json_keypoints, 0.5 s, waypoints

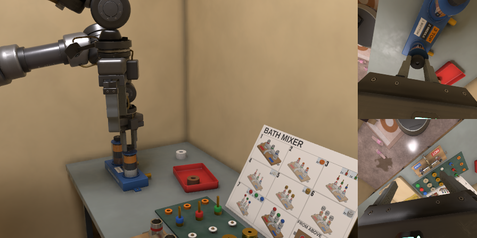R 524 -50 427, 0 0 -100, 0 100 0, 110. L 472 535 152, 0 0 -100, 77 64 0, 32. Base. Camera 630 -770 623, 2 96 -27, 100 -3 -2
{"right": {"points": [524.5, -49.9, 546.8, 524.5, -114.9, 426.8, 524.5, 15.1, 426.8]}, "left": {"points": [472.2, 535.5, 271.8, 492.3, 552.0, 151.8, 452.0, 518.8, 151.9]}, "base": [0.0, 0.0, 0.000]}

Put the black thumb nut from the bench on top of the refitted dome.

{"right": {"points": [524.6, -49.9, 546.7, 524.6, -114.8, 426.7, 524.6, 15.2, 426.7]}, "left": {"points": [472.6, 535.6, 270.6, 493.2, 525.5, 150.6, 451.5, 545.7, 150.7]}}
